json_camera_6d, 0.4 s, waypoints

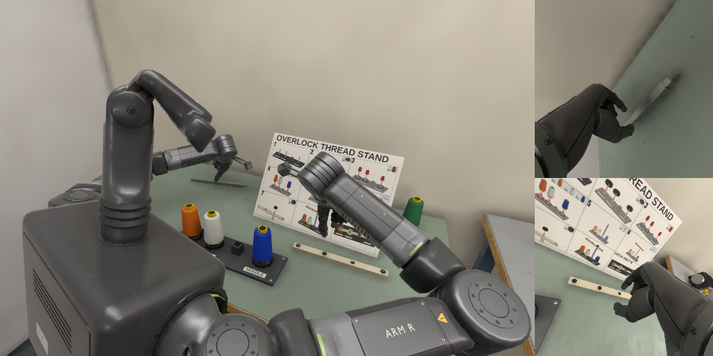R 156 125 716, -1 88 48, 65 -36 68, 17, tips 15 24 124, 15 69 125, 7 43 74, -10 40 66, -21 39 59. L -202 -7 1183, -48 72 50, -22 45 -86, 16, tips 15 -25 125, 16 -68 126, 6 -44 74, -10 -40 66, -22 -39 60. Base. Camera 1333, 1 -88 -47
{"right": {"position": [0.156, 0.125, 0.716], "rotation": [-0.763, -0.315, 0.564, 0.646, -0.356, 0.675], "gripper": 0.017, "thumb": [0.015, 0.024, 0.124], "index": [0.015, 0.069, 0.125], "middle": [0.007, 0.043, 0.074], "ring": [-0.010, 0.040, 0.066], "little": [-0.021, 0.039, 0.059]}, "left": {"position": [-0.202, -0.007, 1.183], "rotation": [0.851, 0.522, 0.056, -0.220, 0.452, -0.864], "gripper": 0.016, "thumb": [0.015, -0.025, 0.125], "index": [0.016, -0.068, 0.126], "middle": [0.006, -0.044, 0.074], "ring": [-0.010, -0.040, 0.066], "little": [-0.022, -0.039, 0.060]}, "base": [0.000, 0.000, 0.000]}

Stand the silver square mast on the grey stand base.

{"right": {"position": [0.156, 0.125, 0.716], "rotation": [-0.764, -0.316, 0.563, 0.646, -0.357, 0.675], "gripper": 0.017, "thumb": [0.015, 0.024, 0.124], "index": [0.016, 0.069, 0.126], "middle": [0.007, 0.043, 0.073], "ring": [-0.010, 0.040, 0.066], "little": [-0.021, 0.039, 0.059]}, "left": {"position": [-0.203, 0.014, 1.194], "rotation": [0.852, 0.521, 0.056, -0.220, 0.454, -0.864], "gripper": 0.004, "thumb": [0.015, -0.034, 0.125], "index": [0.016, -0.059, 0.126], "middle": [0.006, -0.044, 0.074], "ring": [-0.010, -0.040, 0.066], "little": [-0.021, -0.039, 0.060]}, "base": [0.000, 0.000, 0.000]}
